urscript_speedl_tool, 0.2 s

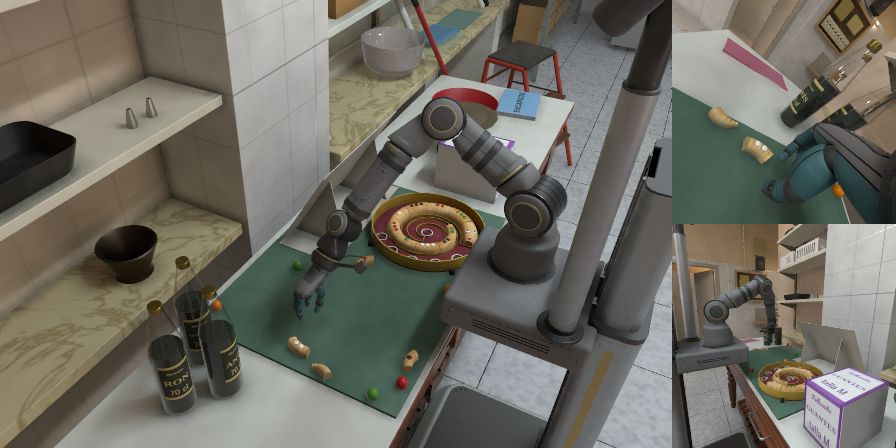R -64 965 926, -2 100 -8, -79 -6 -61, 18, tips 13 18 104, 13 61 105, 6 36 62. Base. Camera 1045, 0 61 79, 100 0 0

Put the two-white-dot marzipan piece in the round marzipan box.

speedl(in_tool([0.064, 0.140, 0.053, 0.00, -0.09, -0.24]), a=5)
rq_move(198)
set_thumb([0.000, 0.000, 0.000])
set_index([0.000, 0.000, 0.000])
set_middle([0.000, 0.000, 0.000])
set_base([0.000, 0.000, 0.00])
